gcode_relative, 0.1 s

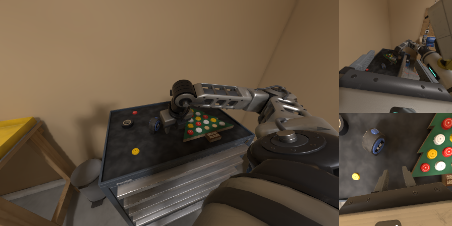R 368 -311 72, 34 -12 -93, -29 -96 1, 37. L 352 98 470, -9 -98 -18, -96 13 -25, 110. Base. Head -42 34. Camera 106 -60 402, 61 -55 -56, -67 -74 0

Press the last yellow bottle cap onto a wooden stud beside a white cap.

T1 G91 G1 X8.7 Y22.6 Z-0.7 A0.3 B0.7 C4.0 S37.0
